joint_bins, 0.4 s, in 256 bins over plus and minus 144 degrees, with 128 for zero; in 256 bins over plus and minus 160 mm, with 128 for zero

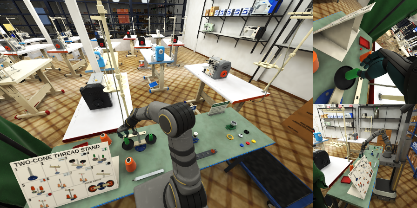R joints 6 24 21 110 43 35 -90, 456 186 171, -2 0 -100, 35 93 0, 15, tips 13 25 105, 18 52 106, 3 54 105. Torso joints 573. Base. Camera 19 129 775, 71 -27 -64, -36 -93 0

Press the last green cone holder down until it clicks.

129 130 129 125 126 131 124 14 128 131 128 128 126 128 128 126 128 128 128 128 128
